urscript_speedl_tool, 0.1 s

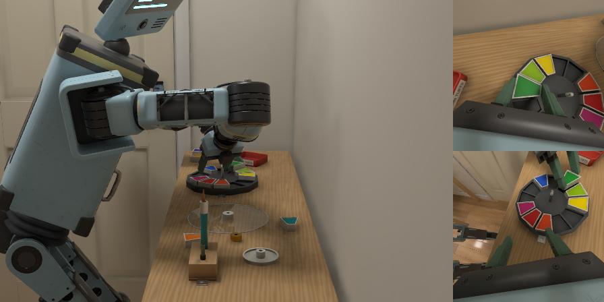R -39 523 1781, -26 77 58, 91 -1 42, 68. L 25 568 1991, 56 76 -34, -52 0 -85, 51. Base. Camera 621, 0 26 97, 100 0 0

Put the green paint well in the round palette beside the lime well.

speedl(in_tool([0.000, 0.000, 0.000, 0.00, 0.00, 0.00]), a=5) # right
rq_move(98) # right
speedl(in_tool([-0.014, 0.000, 0.016, 0.03, 0.00, -0.04]), a=5) # left
rq_move(165) # left
set_base([0.000, 0.000, 0.00])
